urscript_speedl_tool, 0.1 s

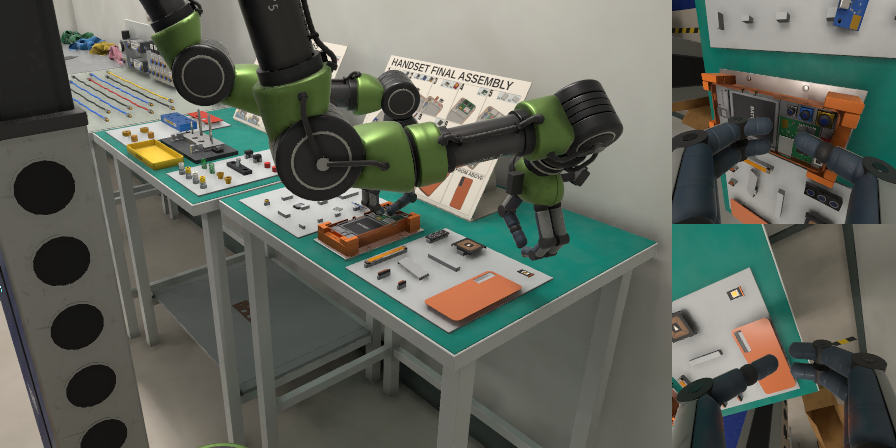R 283 434 811, 0 100 0, 37 0 -93, 10, tips 0 -14 129, 12 13 131, -12 13 131. L 84 492 1080, -33 91 -25, 72 42 56, 21, tips 0 19 128, 12 -19 131, -12 -20 130. Base. Camera 527, -1 43 90, 100 2 0

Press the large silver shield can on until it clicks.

speedl(in_tool([0.000, 0.000, 0.000, 0.00, 0.00, 0.00]), a=5) # right
rq_move(234) # right
set_thumb([0.000, 0.000, 0.000]) # right
set_index([0.000, 0.000, 0.000]) # right
set_middle([0.000, 0.000, 0.000]) # right
speedl(in_tool([0.000, -0.004, -0.010, 0.00, 0.00, 0.00]), a=5) # left
rq_move(200) # left
set_thumb([0.000, 0.000, 0.000]) # left
set_index([0.000, 0.000, 0.000]) # left
set_middle([0.000, 0.000, 0.000]) # left
set_base([0.000, 0.000, 0.00])
